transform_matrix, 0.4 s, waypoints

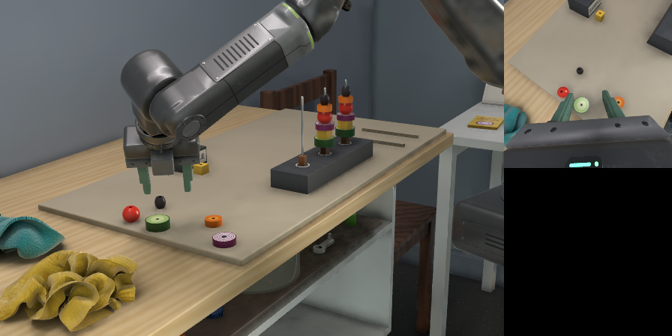R 427 524 83, 45 -30 -84, -55 -84 1, 54. Base. Camera -524 1080 461, 75 -58 -31, -62 -79 -3
matrix: 0.703 -0.550 0.452 0.427 -0.458 -0.835 -0.303 0.524 0.544 0.006 -0.839 0.083; gripper: 0.054
base: 0.000 0.000 0.000

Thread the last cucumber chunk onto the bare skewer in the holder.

matrix: 0.747 -0.501 0.437 0.428 -0.433 -0.865 -0.252 0.546 0.504 -0.001 -0.863 0.072
